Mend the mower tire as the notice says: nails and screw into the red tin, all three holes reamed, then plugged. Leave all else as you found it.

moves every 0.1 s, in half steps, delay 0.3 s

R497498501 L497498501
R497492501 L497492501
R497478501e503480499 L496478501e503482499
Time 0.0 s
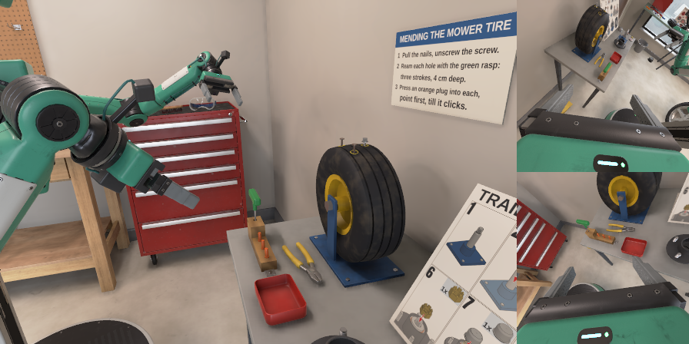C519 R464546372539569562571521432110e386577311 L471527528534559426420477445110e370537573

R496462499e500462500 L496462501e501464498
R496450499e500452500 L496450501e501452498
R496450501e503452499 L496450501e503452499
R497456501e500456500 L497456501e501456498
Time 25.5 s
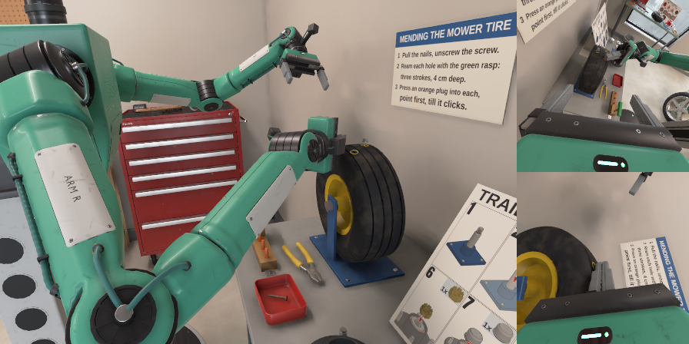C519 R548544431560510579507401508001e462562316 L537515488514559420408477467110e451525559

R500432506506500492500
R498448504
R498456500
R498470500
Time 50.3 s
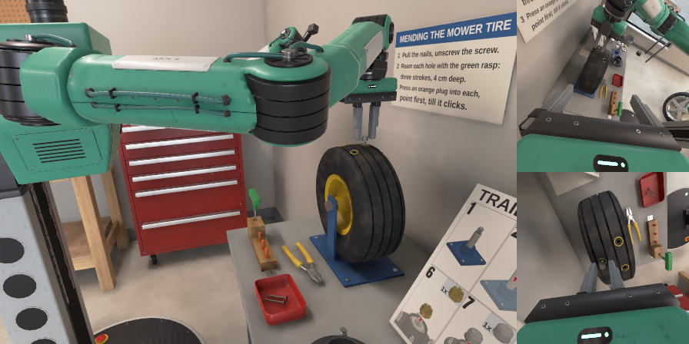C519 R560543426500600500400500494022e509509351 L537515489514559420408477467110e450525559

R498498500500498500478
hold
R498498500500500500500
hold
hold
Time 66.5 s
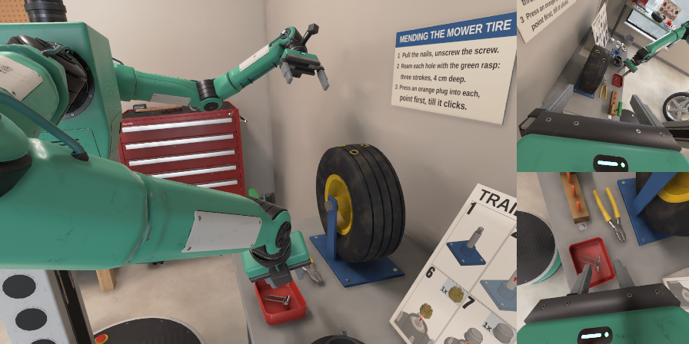C519 R510600382519586548596474507044e454509287 L537515489514559420408477467110e450524559

R472462602480498507500e604546575
R472466602480498507500e610542593
R472466604480498507500
R472466604482496507500
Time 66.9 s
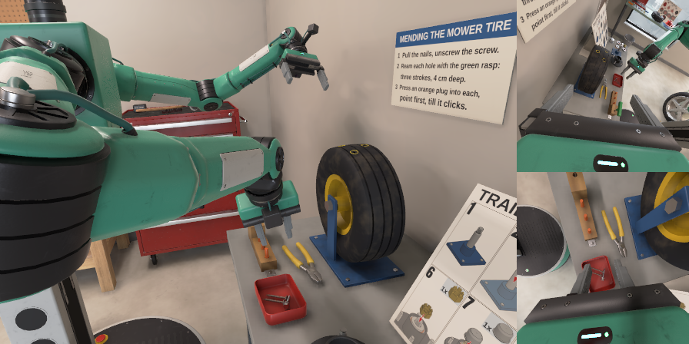C519 R506586398513593534597481513044e465515294 L537515489514559420408477467110e450524559

R472468604482496507500
R471476606480498507500
R471486606480498507500
R472500602482498507500
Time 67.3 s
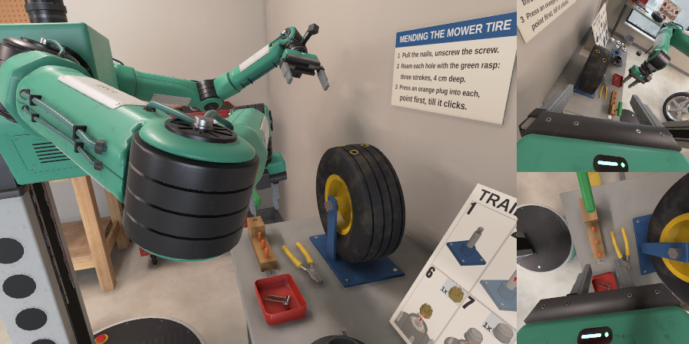C519 R501579419508597521598488516044e487523315 L537515489514559420408477467110e451524559

R474510591484498507500
R479514573488498505500
R485512553492498503500
R490506527
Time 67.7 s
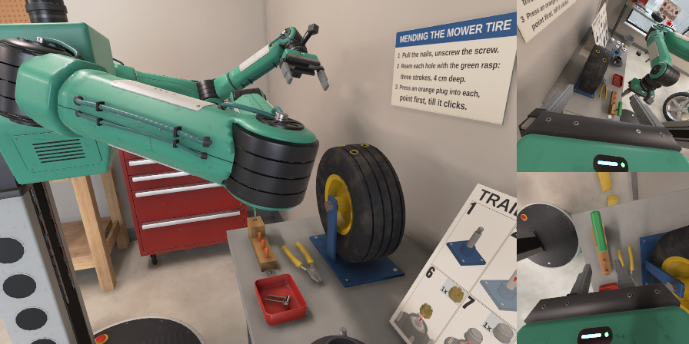C519 R496576441503600507598496519044e504527345 L537515489514559420408477467110e450524559

R495502510
R498500500500500500500
hold
R500502498
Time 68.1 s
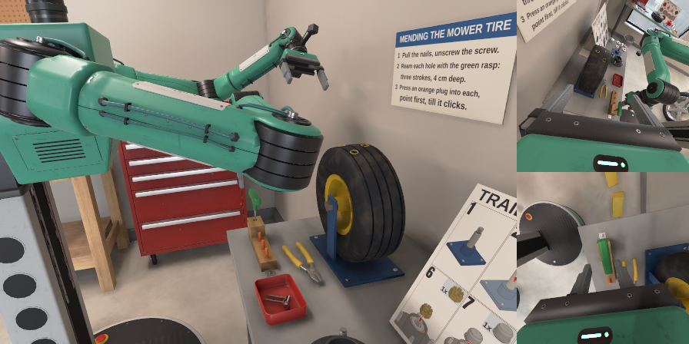C519 R493579453500600500598500520044e507529361 L537515489514559420408477467110e450524559

R506522500496498502500
R508544500492498503500
R504566500494498504500
R500578498
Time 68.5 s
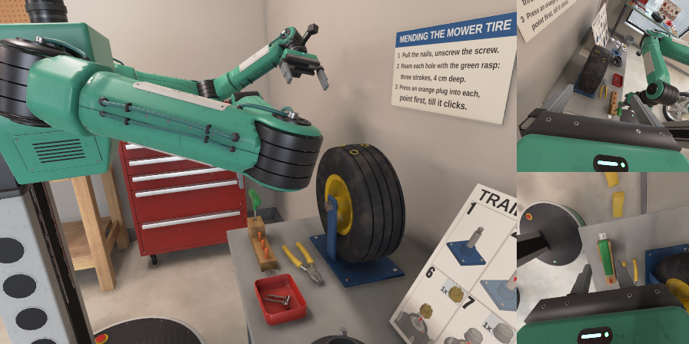C519 R493579453500600500598500520044e507530362 L537515489514559420408477467110e450524559

R498578496
R496568496
R496556496
R496542498
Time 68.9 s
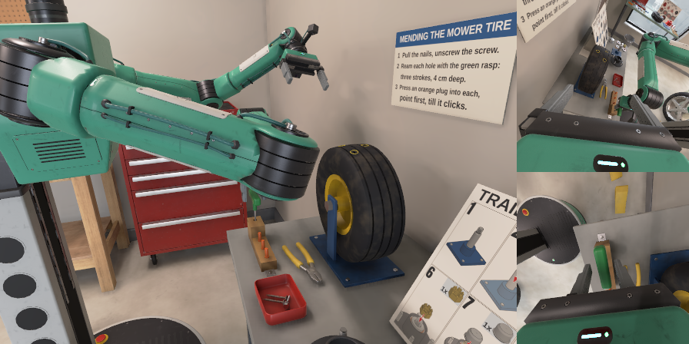C519 R494592453498600496598503521044e506535363 L537515489514559420408477467110e450524559

R498524500
R498506500
hold
hold
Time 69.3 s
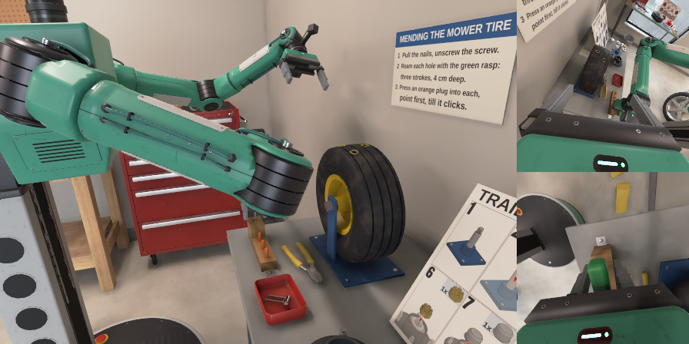C519 R494604452498600496598503522044e504541363 L537515489514559420408477467110e450524559

R498498498500500500460
R500498498500500500460
R500498500500500500460
R500498500500500500490
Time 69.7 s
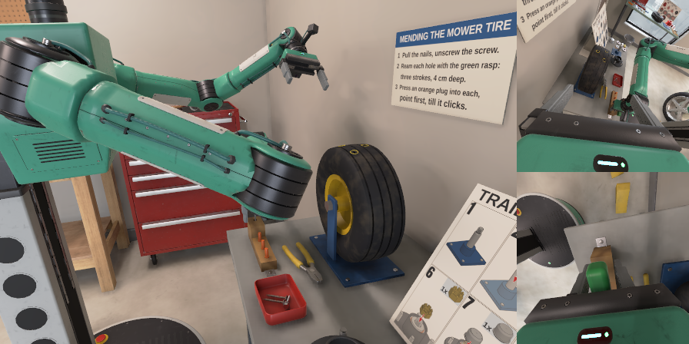C519 R493606452498600496598503522044e503541363 L537515489514559420408477467110e450524559

R500494500500500500490
R498472498500500500490
R498444498502500498500e512470495
R498408498504500498500
R496376496504498496461
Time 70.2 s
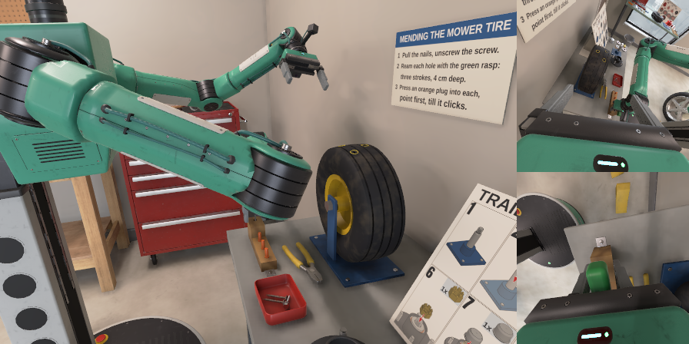C519 R493606452498600496598503522040e503541363 L537515489514559420408477467110e450524559

R490414493502498498500
R498458498
hold
R500500500
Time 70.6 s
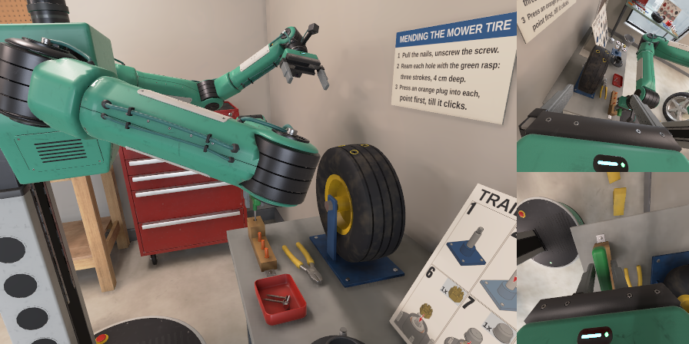C519 R493592452500600499598501521030e506534361 L537514489514559420408478467110e450524559

hold
hold
R498504500500500500527
R498510500
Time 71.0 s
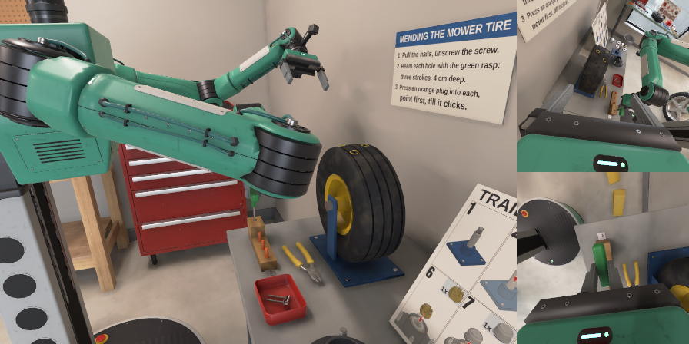C519 R493587452500600499598500522019e507532361 L537515489514559420408477468110e450525559

hold
hold
hold
hold
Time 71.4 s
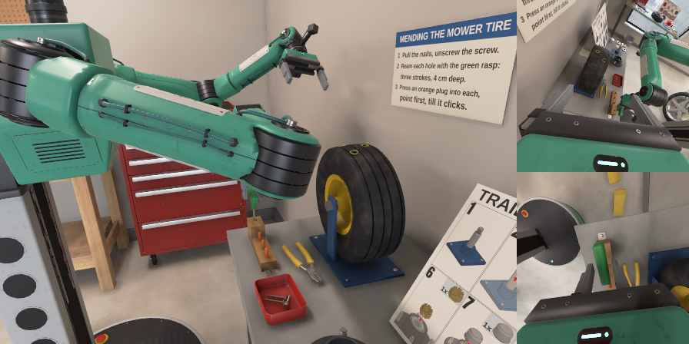C519 R493588452500600499598501522044e506532361 L537515489514559420408477467110e450525559

hold
hold
hold
R498500498
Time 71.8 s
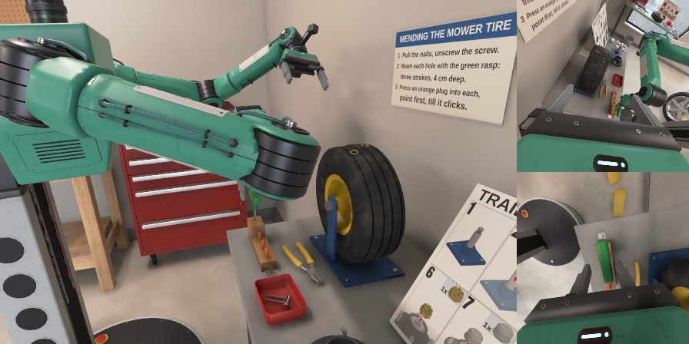C519 R493588452500600499598501522046e506533361 L537515489514559420408477467110e450524559

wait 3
R502518504494498502500
R503538510488496503500
R500560508490498503500
R498566502
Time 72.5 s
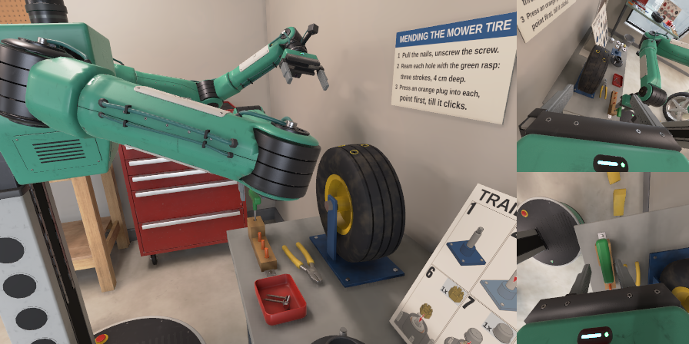C519 R493588452499600499598501522046e506533361 L537515489514559420408477467110e450525559

R496562496
R496546496
R496524498
R498508498
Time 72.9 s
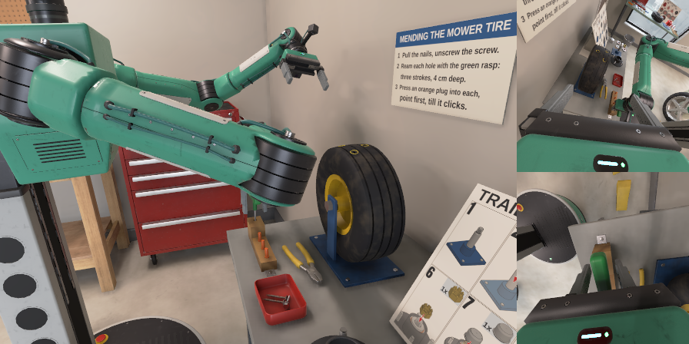C519 R494601453497600493597504523046e505537365 L537515489514559420408477467110e450525559

hold
hold
R498498500500500500460
R498498500500500500460
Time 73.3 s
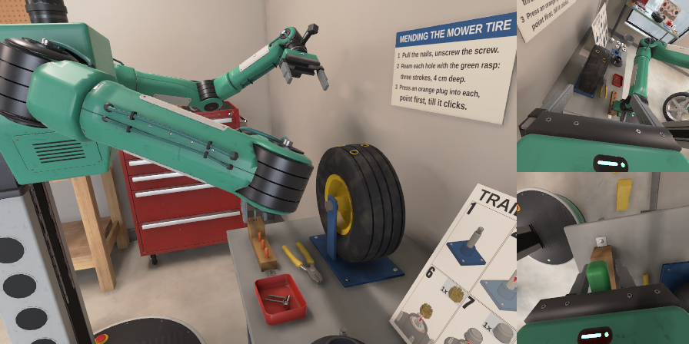C519 R494606452498600493597504523046e504540365 L537515489514559420408477467110e450524559

R498498500500500500460
R500498500500500500490
R500494500500500500490
R498472498502500498490
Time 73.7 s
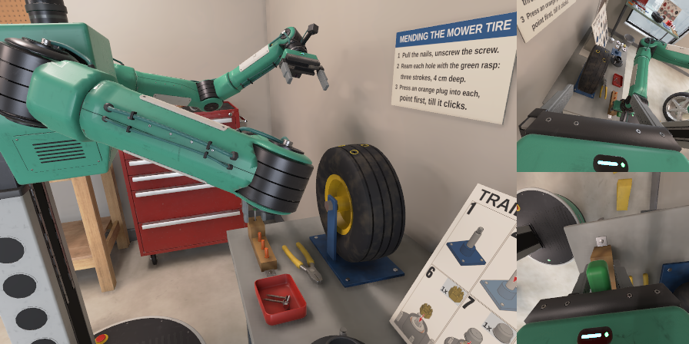C519 R493606452498600493597504523040e504540365 L537515489514559420408477467110e450525559

R498444498504500498500
R498410496506498496500
R496376496508496497500
R491402491506498498470
R498452496
hold
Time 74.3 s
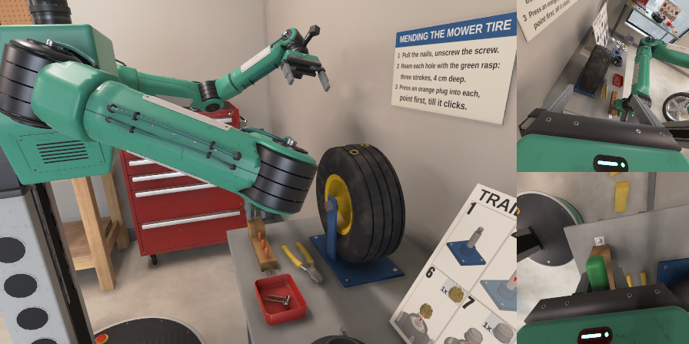C519 R494599453499600496597502523030e505537363 L538515489514559420408477467110e450524559

R502498500 L502502500
hold
hold
hold
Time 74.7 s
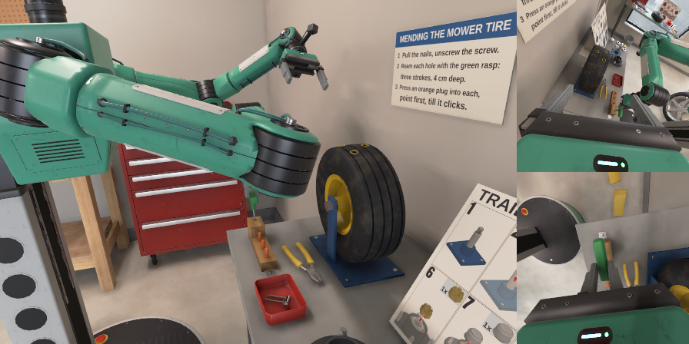C519 R493586452500600499597501524019e507532361 L537515489514559420408477467110e450525559

hold
R498498500500500500515
hold
hold
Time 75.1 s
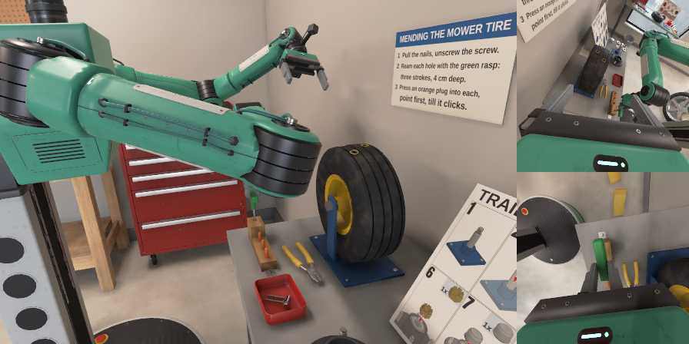C519 R493586452500600498597501524019e507532361 L537515489514559420408477467110e450525559

hold
R498506502498500498500
R495528510494500496500
R495550514492500496500
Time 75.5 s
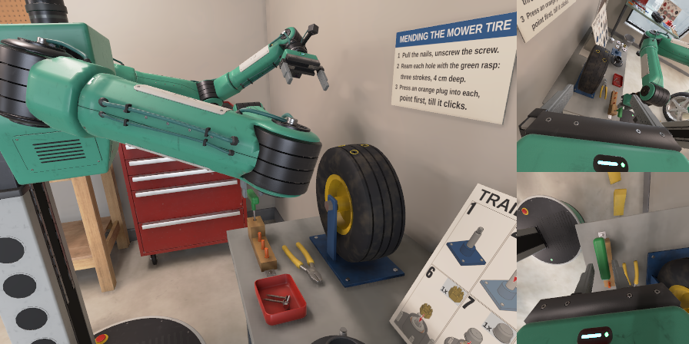C519 R493586452500600498597501524034e507532361 L537515489514559420408477467110e450525559

R496566508494500496500
R498568500
R498558496
R500540496
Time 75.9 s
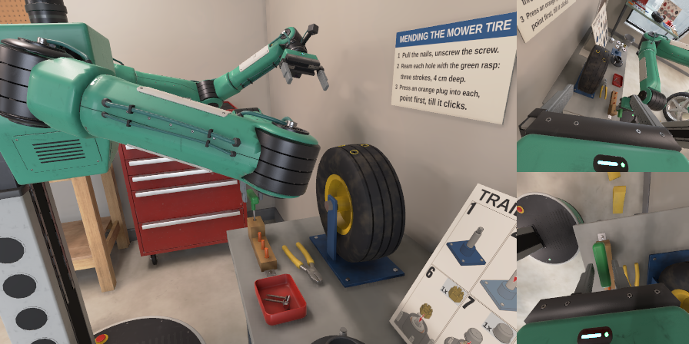C519 R493591453502600495597500524034e507534365 L537515489514559420408477467110e450525559

R500522498
hold
hold
hold
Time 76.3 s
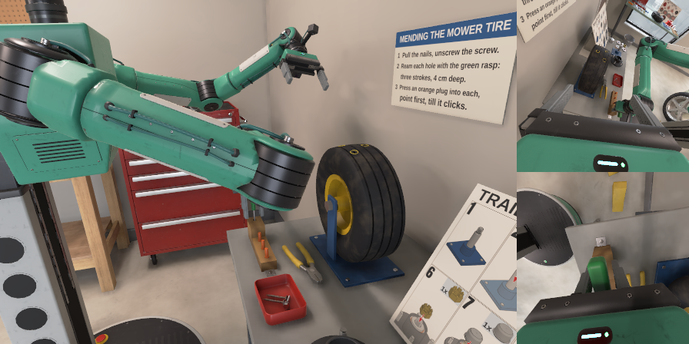C519 R493604453503600494597499524034e505539365 L537515489514559420408477467110e450525559

R498498498500500500466
hold
R498498500
hold
hold
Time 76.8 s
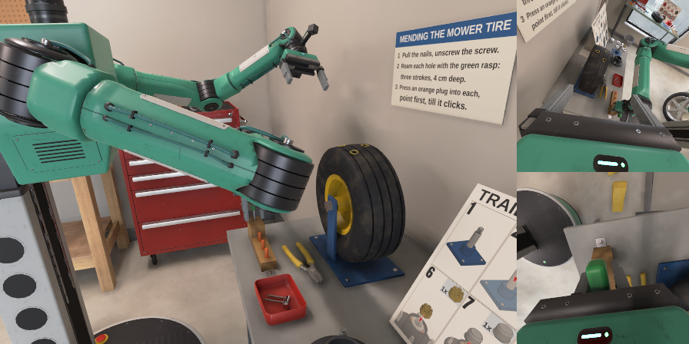C519 R493605453503600494597499524025e504540365 L537515489514559420408477467110e450525559

hold
R498472498502500500500
R498444498504500502500
R500420496506500502500
R500414494506500502500
R500418496506500502500
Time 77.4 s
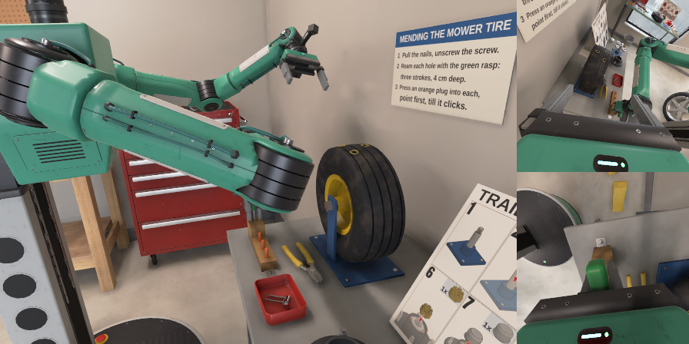C519 R493603453503600494597499524019e505539365 L537515489514559420408477467110e450525559

R500430496504500502500
R500458498502500502500
R498482498
hold
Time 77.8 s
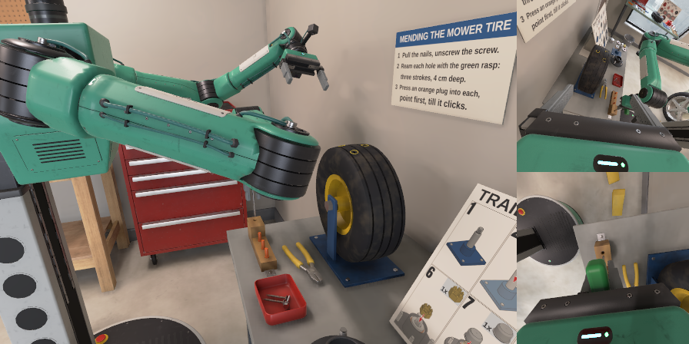C519 R493587453501600499597499524019e507532362 L537515489514559420408477467110e450525559

hold
R510468493
R523432485
R531406480
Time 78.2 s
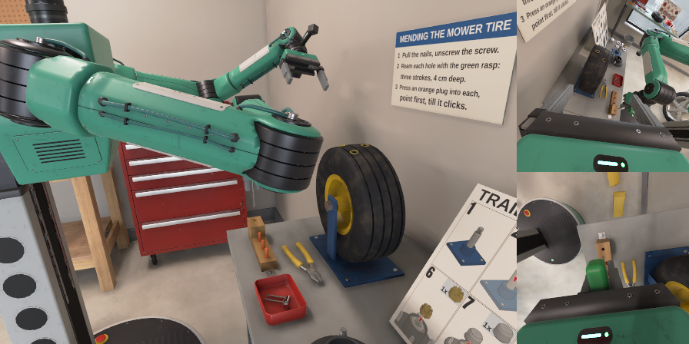C519 R493581452500600500597500524019e507530361 L537515489514559420408477467110e450525559

R533402478
R536396476
R536396476e507436484
R538394476e505414478
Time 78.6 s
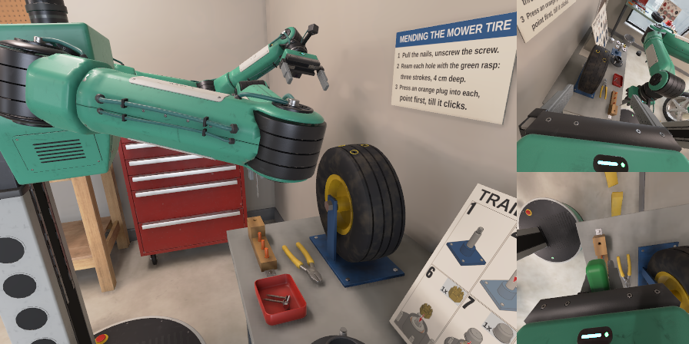C519 R498570450500600500597500523019e508524358 L537515489514559420408477467110e450525559

R540396476e501418478
R548402475e497420478 Le500494498
R560414472e493430476
R576432471e493450482
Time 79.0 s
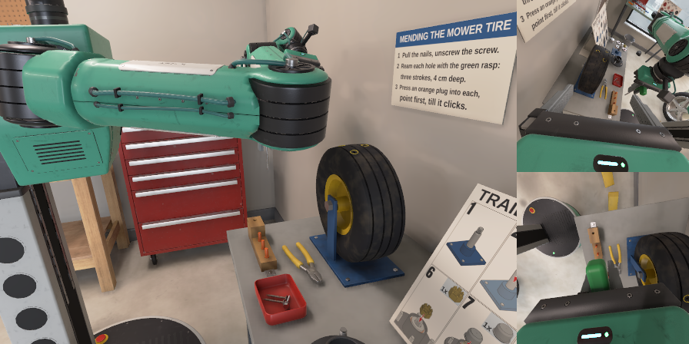C519 R505549445500600500597500523019e510510354 L537515489514559420408477467110e450525559

R590448467e495474488
R598470468e497486492
R604484468500500498500
R604496468
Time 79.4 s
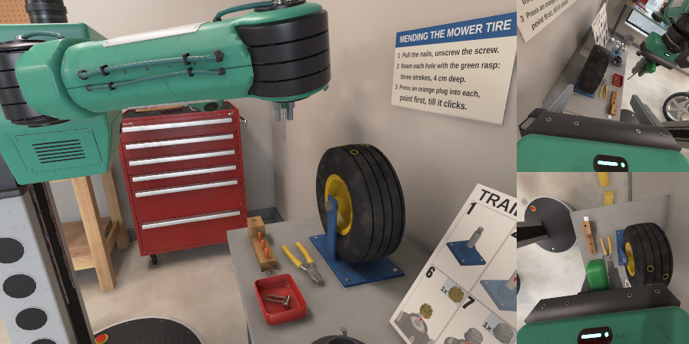C519 R518531439499600500597501523019e508495349 L537515489514559420408477467110e450525559

R604500468
R600502470500500498500
R588504475
R563512482
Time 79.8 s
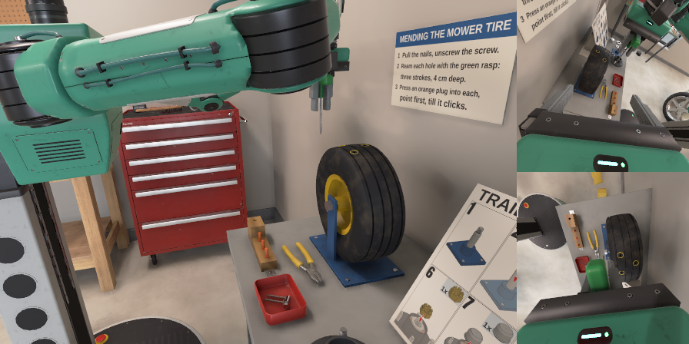C519 R539527432499600500597501523019e508493348 L537515489514559420408477467110e450524559

R541522488
R518516495
hold
hold
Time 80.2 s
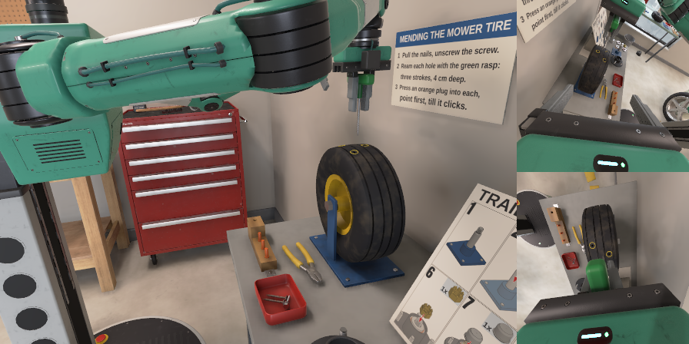C519 R558528427499600500597501523019e509493350 L537515489514559420408477467110e450524559

hold
hold
hold
R496498502
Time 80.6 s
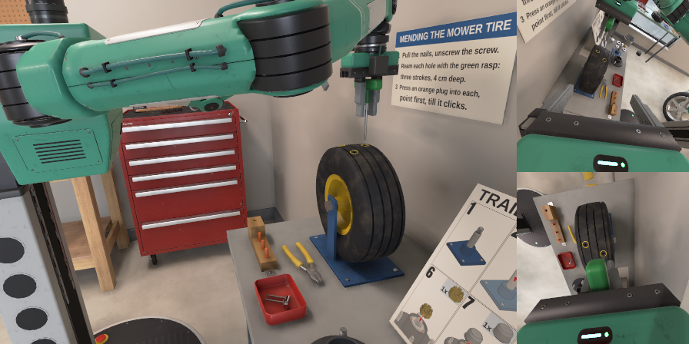C519 R560530426500600500597500523019e509494351 L537515489514559420408477467110e450524559

hold
R496498502
hold
hold
R498502498
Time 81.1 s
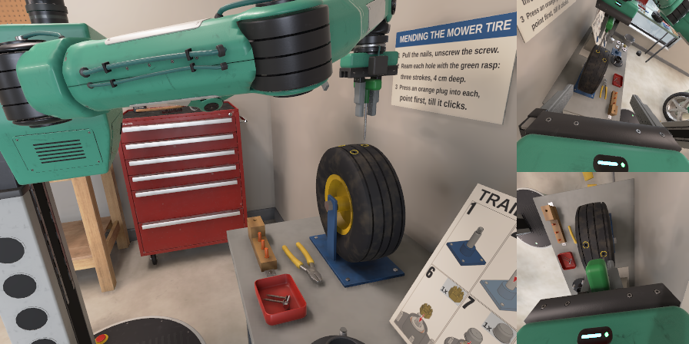C519 R560530426500600500597500523019e509494351 L537515489514559420408477467110e450524559

R496508498
R496516498
R496522498
R498530500
R498536500
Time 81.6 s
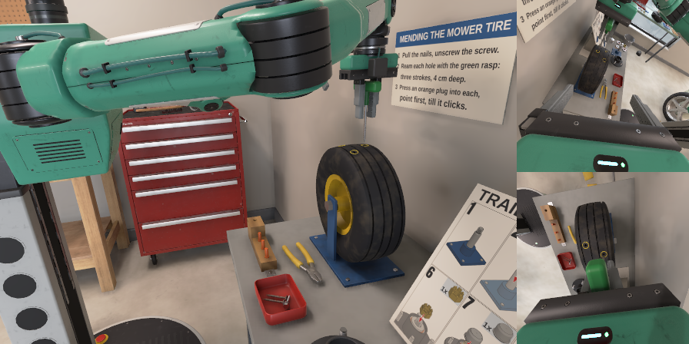C519 R560532426500600500597500523019e509495350 L537515489514559420408477467110e450524559

R498552500500500500500
R500568498
R500580498
R500576498
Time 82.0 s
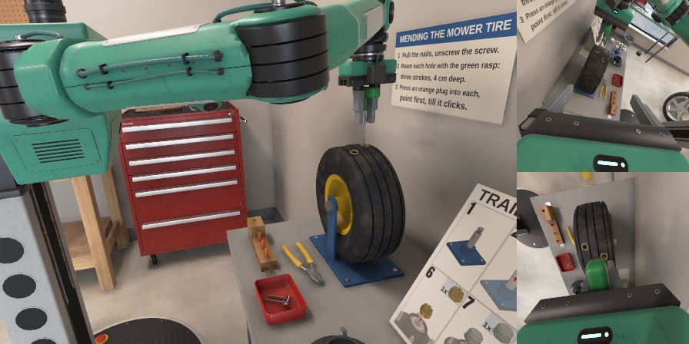C519 R560535426501600500597499523019e509497350 L536514489514559420408478467110e450524559

R498584500
R498580502
R496564502
hold
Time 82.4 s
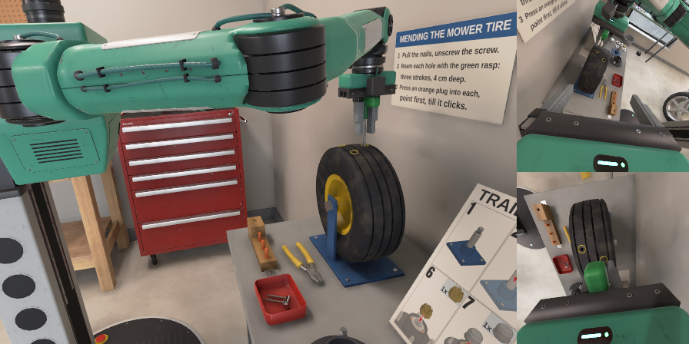C519 R560541426502600500597498523019e509500349 L536515489514559420408478468110e451524559

hold
hold
R496520500
R498502498
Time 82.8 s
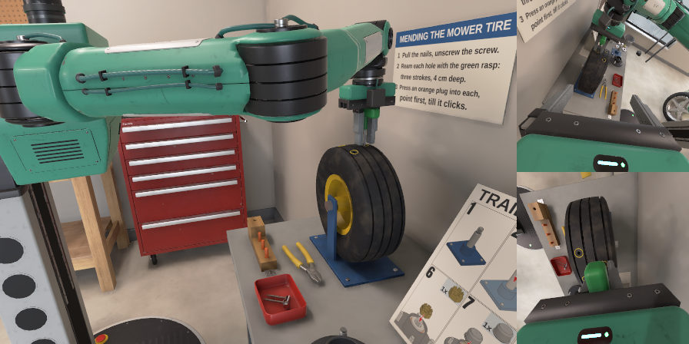C519 R560546426501600500597499523019e509502349 L537515489514559420408478468110e451525559

R498484498
R496466498
R494450500
R494434502
R494424502
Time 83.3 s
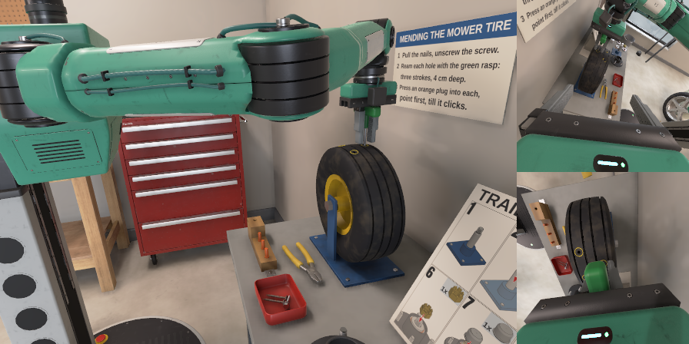C519 R561545426500600500597500523019e509502349 L537515489514559420408477467110e450525559

R492430502
R494434502
R496460502
R496502502
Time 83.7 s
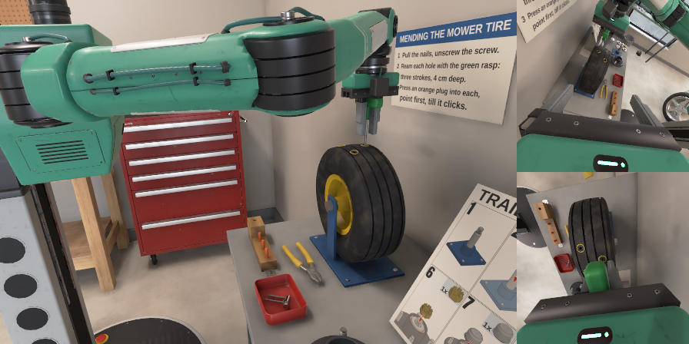C519 R561539425499600500597501523019e509499349 L538515489514559420408477467110e450524559

R498564500
R502570498
R498558498
R496562498
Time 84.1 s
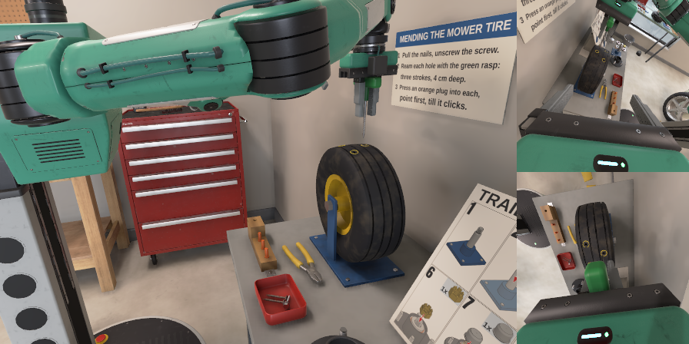C519 R560531425501600501597499523019e509496350 L536514489514559420408478467110e450524559

R498568498
R498562498
R498552498
R496536498
